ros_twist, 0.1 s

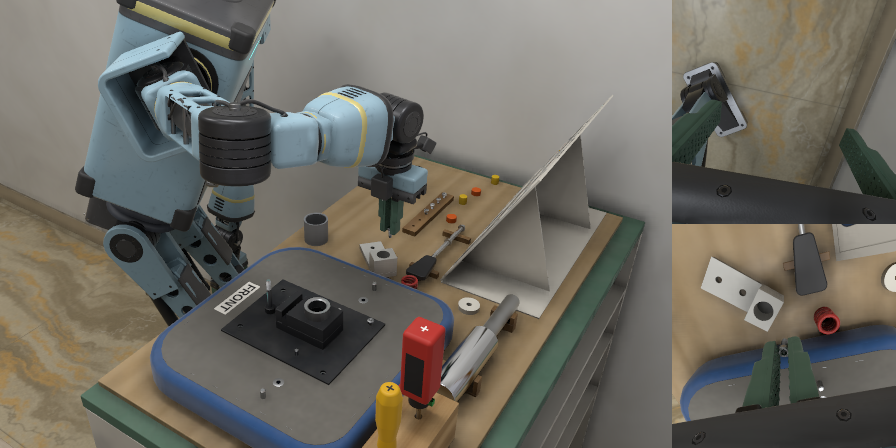R 437 -317 978, 0 1 -100, 86 -51 0, 9. L -24 279 340, -4 9 -100, 50 87 6, 110. Base. Camera 417 -1365 1648, -6 84 -54, 100 7 0

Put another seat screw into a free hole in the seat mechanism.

right_twist: {linear: {x: -0.073, y: -0.223, z: 0.045}, angular: {x: 0.00, y: 0.00, z: 0.00}}
right_gripper: {position: 0.000}
left_twist: {linear: {x: 0.000, y: 0.000, z: 0.000}, angular: {x: 0.00, y: 0.00, z: 0.00}}
left_gripper: {position: 0.110}
cmd_vel: {linear: {x: 0.000, y: 0.000}, angular: {z: 0.00}}
